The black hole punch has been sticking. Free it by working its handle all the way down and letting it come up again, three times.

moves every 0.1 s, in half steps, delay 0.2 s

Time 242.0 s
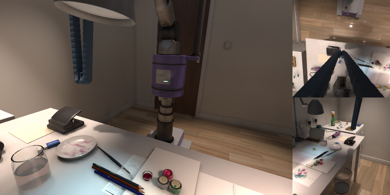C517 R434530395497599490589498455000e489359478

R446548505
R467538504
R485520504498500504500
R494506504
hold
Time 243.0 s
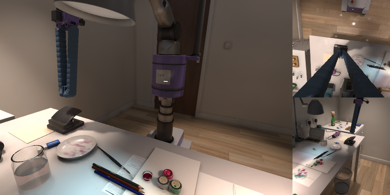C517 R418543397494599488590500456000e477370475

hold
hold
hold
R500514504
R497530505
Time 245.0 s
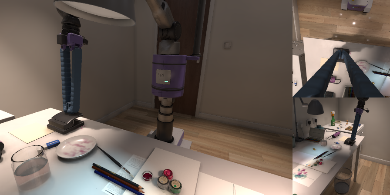C517 R418563400494599488589500455000e471380470

R500534500
hold
hold
R501524498
R499512497
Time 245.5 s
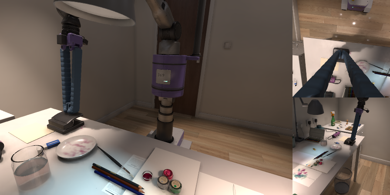C517 R417563400494599488589500455000e471380470

R498496495
R497482492
R497478492
R498476495
R499480497
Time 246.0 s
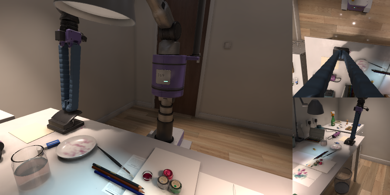C517 R417559398494599488589500455000e472378471

R500482500
R502490501
R502502501
R501514503
R503522504
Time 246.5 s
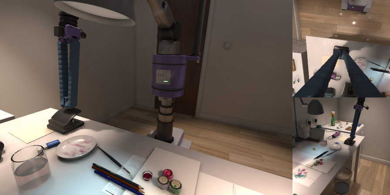C517 R417556398494599487589500455000e473376472

R504526506
R504530506
R504536506
R502538505
R503538504
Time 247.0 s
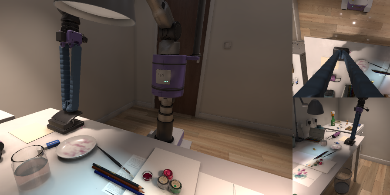C517 R417561399493599487589500455000e472378471

R501536503
R502536501
hold
R500526500
R499512497
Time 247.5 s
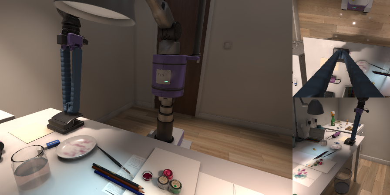C517 R417563400494599488589500455000e471380470

R498496495
R496482494
R496478494
R498476495
R500480500
